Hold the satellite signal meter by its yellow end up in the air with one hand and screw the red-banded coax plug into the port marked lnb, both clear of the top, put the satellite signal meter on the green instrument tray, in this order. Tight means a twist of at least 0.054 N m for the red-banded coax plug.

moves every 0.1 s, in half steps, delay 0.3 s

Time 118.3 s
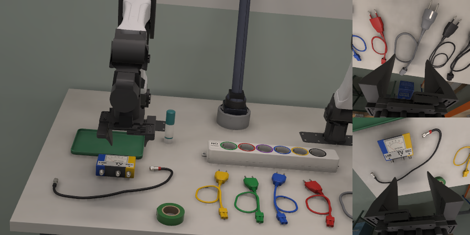C525 R485664557501600502600499499075 L632666556499600501600501500075

hold
R501500502498506501500 L490496498495504504500
R504502505497514500460 L475490495489508509460
R512508511496530501460 L445480496483516517460
R519512520496548501460 L409468499477526529477
R527512527493566501477 L371454507470534540500
R534512529491582502500 L347442511468542549500
R538514531490594503500 L334440514466544556500
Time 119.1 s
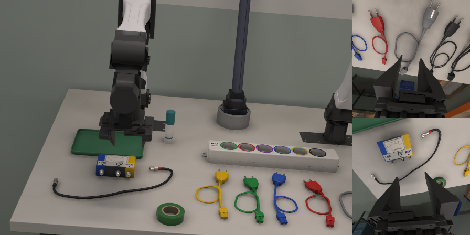C525 R485666558501600503600499493043 L629666556496600499600504497030

R541520531490600503500 L329440515467546561500
R540524530490606503500 L326440515468546562500
R540524527490608503500 L326440518468544562500
R537524524488608504500 L325438519468544562500
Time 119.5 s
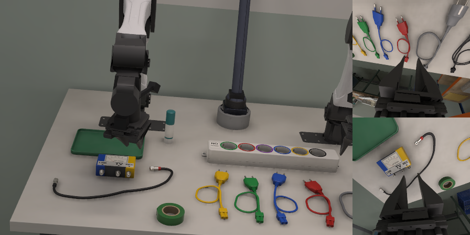C525 R489669564501600503592500461031 L609659558476596489595521477030

R536526522488608504500 L323434520467546563500
R534530519490600503500 L322432519468546565500
R530538514490588503500 L321434517469546564500
R522546505493570504500 L321440514472544564500
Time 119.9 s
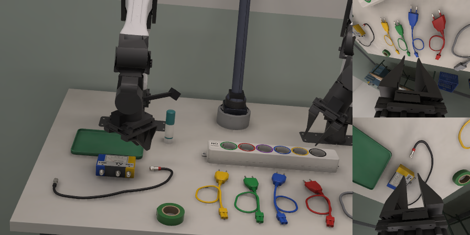C525 R495673572501600502565501424031 L586653561449585485579539454030

R513554497495550504500 L319448516474544563500
R507548489497534503500 L321446514472546561500
L321440512471546562500
R501522486 L331442511471544560500
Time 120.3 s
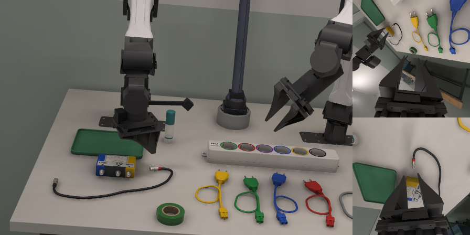C525 R499679577500600502533502406031 L561645564426566489555550433030

L351438510472540554500
L380436508474532547500
L414442503479524538500
R500512503 L445456499
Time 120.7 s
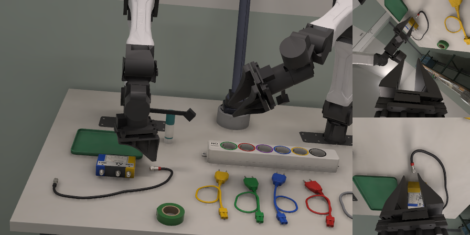C525 R499683576500600500523500403031 L538640567410545500526551418030

L466472497491510518500
hold
hold
R498512504
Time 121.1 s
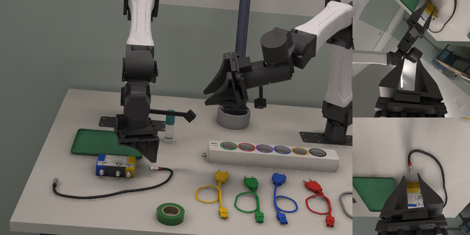C525 R499683575500600499522499403031 L526633568405530506509546412030

R497516503504502502500
R497524503504504502500
R494534502 L489498499
R495542504504506499500
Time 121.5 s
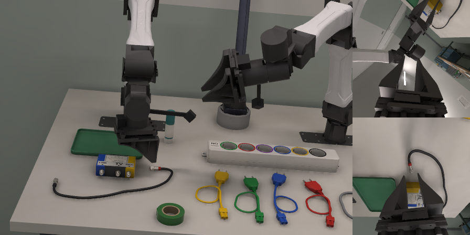C525 R499683575500600499522499402031 L525632568404528506507545411030

R495548504
R496548501
R496544498
R498536494
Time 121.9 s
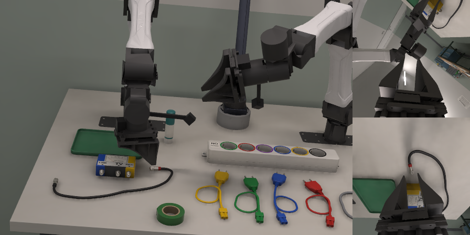C525 R499686575500600501521501402031 L525632568404528506507545411030

R499526496
R499520496
hold
hold
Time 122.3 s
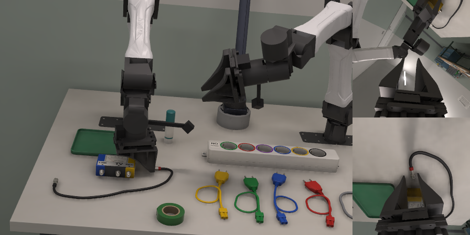C525 R499691576500600502520502402030 L525632568404528506507545411030

R499520496500504500470
hold
hold
hold
hold
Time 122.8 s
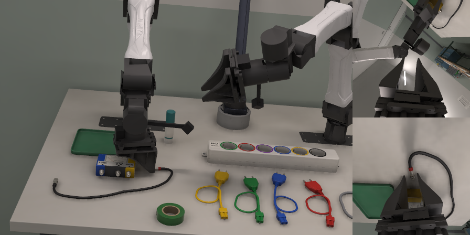C525 R499691575501600500520500402010 L525632568404528507507545411030

hold
R498506501503502500500
R499484498500502500500
R501462494497504500500
R502438493495504497500
R504408489488510492500 L486500496500502503500
R507382487480516485500 L478504492498500504500
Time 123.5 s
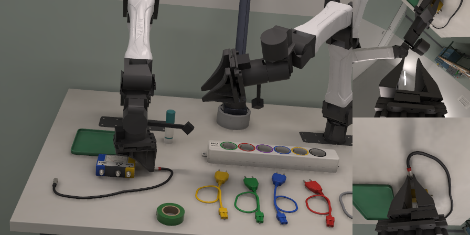C525 R499691575501600501520501402010 L525632568404528507507545411030

R511364491471524477500 L467510491497498503500
R513354494465532469500 L452518492
R516348492458536462500 L439526495498498501500
R517344486455538457500 L428532497500498500500
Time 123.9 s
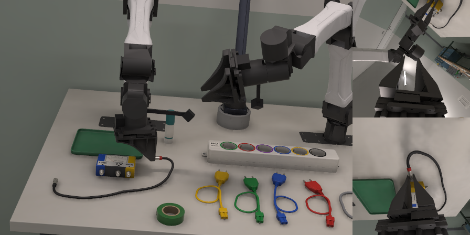C525 R499678572504600492515491402010 L525632568404527506507544411030

R519354479455536457500 L425534497
R521372478461530462500 L426534498
R519402482472522469500 L435528496
R516434485481516477500 L447522495500496503500
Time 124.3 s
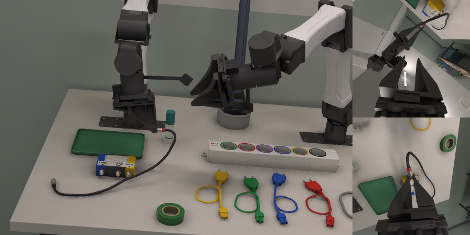C525 R499657571516593468496468405010 L517637569404528507506545411030

R510456487 L458512490
R507470489491506489500 L470502488
hold
hold
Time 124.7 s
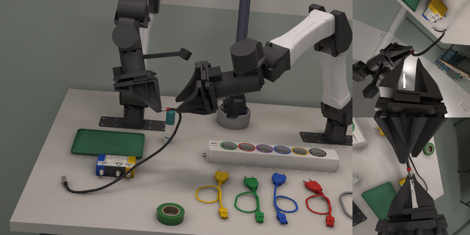C525 R501647570522588457484460410010 L510642570405529508507546411030

hold
hold
L486502496498498501500
hold
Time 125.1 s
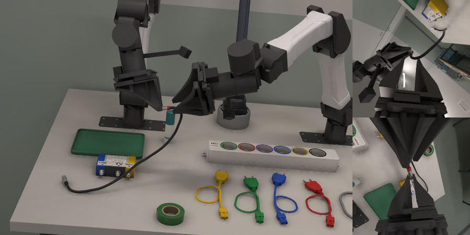C525 R502647570523587457482460410010 L509641569404528507507546411030

hold
hold
hold
hold
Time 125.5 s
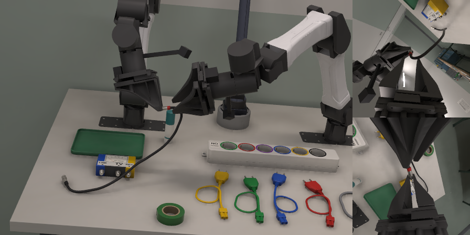C525 R502647570523587457482460410010 L509641569404528506508545411030

hold
hold
hold
hold
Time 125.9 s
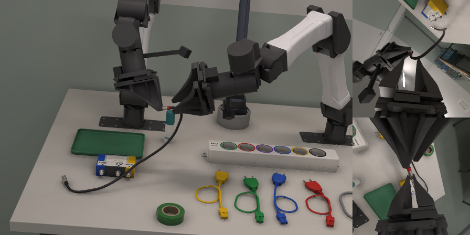C525 R502647570523587457482460410010 L508641569404528506508545411030

hold
hold
hold
hold
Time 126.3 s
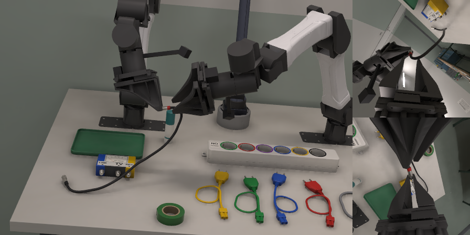C525 R502647570523587457482460410010 L508641569404528506508545411030

hold
hold
hold
hold
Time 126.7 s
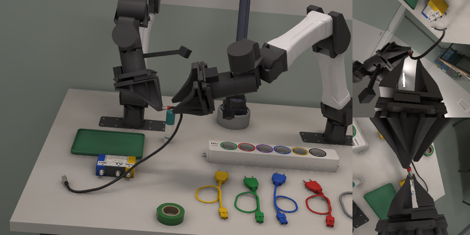C525 R502647570523587457482460410010 L508641569404528506508545411030

hold
hold
hold
hold
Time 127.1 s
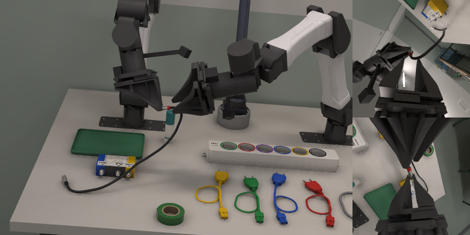C525 R502647570523587457482460410010 L508641569404528506508545411030

hold
hold
hold
L488500502499498506500
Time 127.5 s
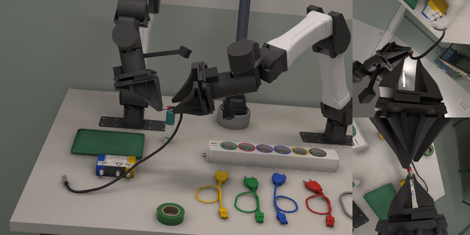C525 R502647570523587457482460410010 L508641569404528506508545411030

L488500504499498508500
L481518508500498510500
L476538512505498509500
L473540511
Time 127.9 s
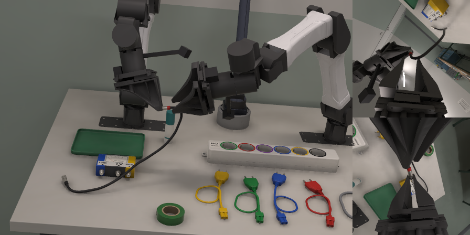C525 R502647570523587457482460410010 L508640569404527506507545411030

L469528507504498507500
L469512500499498508500
L473502496498498507500
L478502495
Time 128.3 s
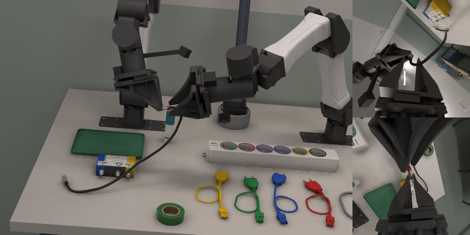C525 R502647570523587457482460410010 L506643570403523506506546412030

L483502495498498504500
hold
hold
L487504497500498503500
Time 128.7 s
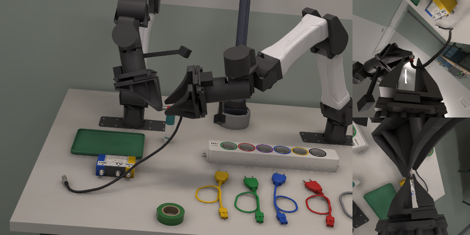C525 R502647570523587457482460410010 L504643570402521505505546411030

L487506497
hold
L489508499501500502470
hold
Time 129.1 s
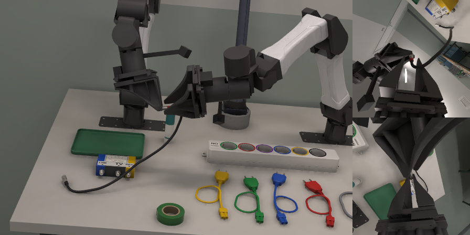C525 R502647570523587457482460410010 L504642570402520505505545411030

hold
L489510499500500500500
hold
hold
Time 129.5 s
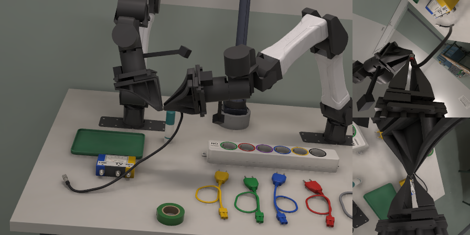C525 R502647570523587457482460410010 L503642570402520505505545411008

hold
R502480490492502496516
hold
hold
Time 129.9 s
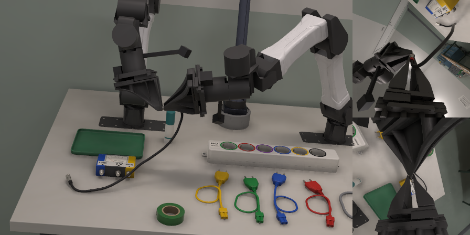C525 R502647570523587457482460410010 L503642570402520505505545411008

hold
R501480492
R496482495493500498500
R488484502497498500500 L492508499
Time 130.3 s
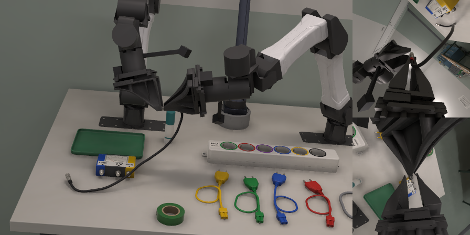C525 R502646570523587457482460410026 L503642570402520505505545411008

R473490504500496500500 L502494493494502502500
R458498506504494502540 L517476483487506506500
R441518507513492507540 L535470474475512505500
R432542509524490514540 L552468468465518505500
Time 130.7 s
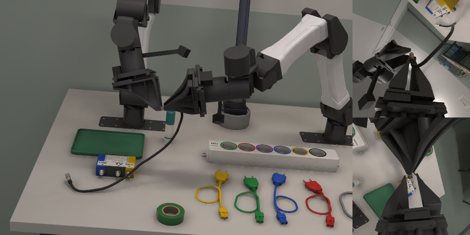C525 R500646569523587456481460410026 L503642570402520505505545411008

R439568511535484521540 L568470457456524503500
R452586514541478526540 L577472452447530502500
R469600512547478532540 L576482454446534500500
R483608511549480535530 L569498462449536498500
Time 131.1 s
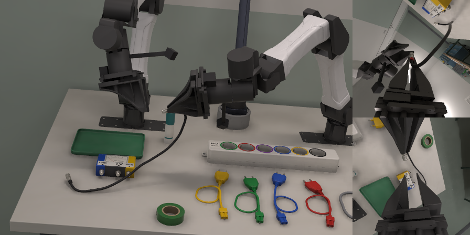C525 R491651569520591464483467407026 L509644565402521507501537407008

R499614511546484535500 L557508472459532497500
R509614511539486532500 L543514486469528497500
R506600508529492526500 L527518496
R502584506518498519500
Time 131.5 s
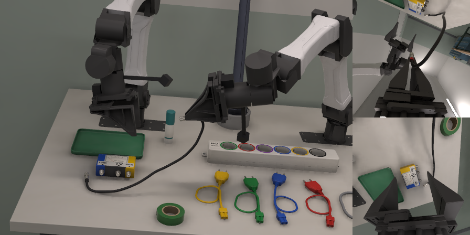C525 R489666571511599488496489401075 L519642557404524513490514402008

R495560504 L507518502496510498500
R494536499
hold
R496514495
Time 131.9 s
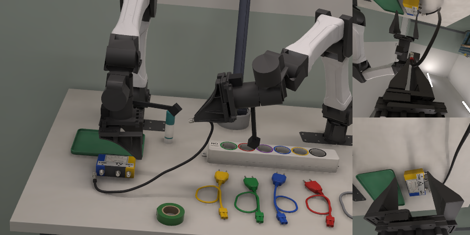C525 R491679573501600502501502400075 L522643557405527518483506402008

hold
hold
R500512503
hold
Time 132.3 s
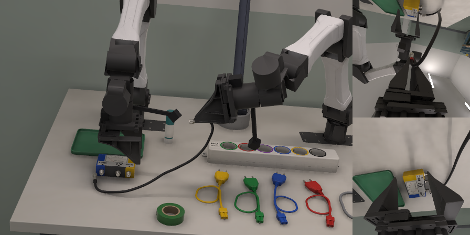C525 R490680572500600500501500400075 L522644557406527518483505402008

hold
hold
hold
hold
